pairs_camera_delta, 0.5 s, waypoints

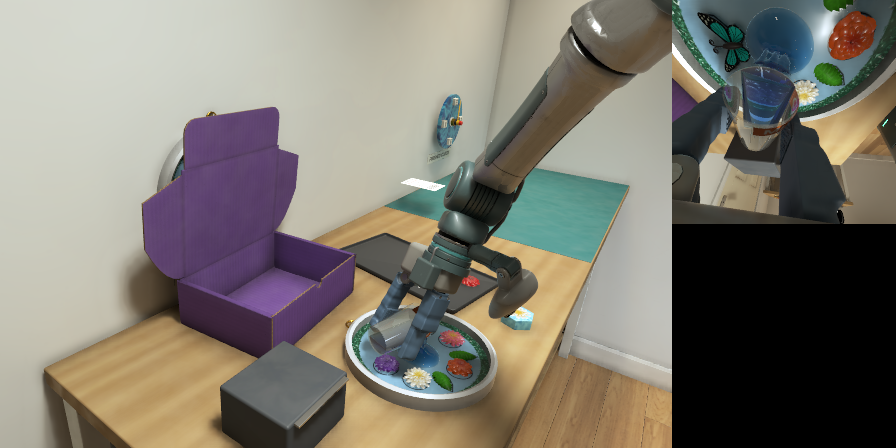R 104 184 681, -39 91 12, 56 34 -76, 53. Base. Camera 1292, 5 -93 -37

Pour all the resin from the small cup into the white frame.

position x=+2 y=-5 z=-1 rotation rx=-4.2 ry=-2.0 rz=+5.7 grip=-3 | base forward=+0 left=+0 turn_left=+0.0
